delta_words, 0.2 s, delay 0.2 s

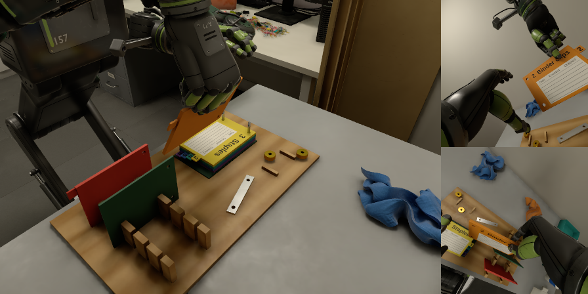R -35 265 418, -32 91 27, 68 42 -59, 0, tips 15 39 124, 16 55 125, 7 45 62, -10 42 56, -22 42 51. L 4 295 563, 63 60 -50, -51 80 32, 96, tips 15 19 119, 21 -113 121, 4 -113 122, -13 -114 118, -28 -111 97. Base. Camera 1314, -1 64 77, 100 1 0

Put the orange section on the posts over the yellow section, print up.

R right 2 away 1 tipaway 0 open 1t503512496i502488496m500500500r500501499l500500500 L left 54 up 8 near 65 tipnear 7 ccw 1 tipright 8t499500500i500500500m500500500r500500500 B500500500
